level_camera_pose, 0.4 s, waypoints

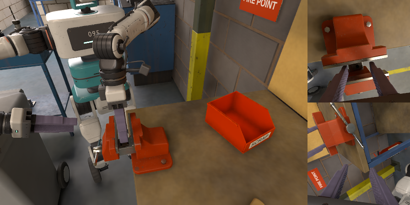R -298 447 480, 84 41 36, -53 79 32, 54. L -109 423 417, 3 99 -15, 19 -15 -97, 54. Camera 536, -2 60 80, 100 4 0
R425612370584541536447579532054 L473606354503599485519485403054

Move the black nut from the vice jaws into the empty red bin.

L473613354503599485519485403014
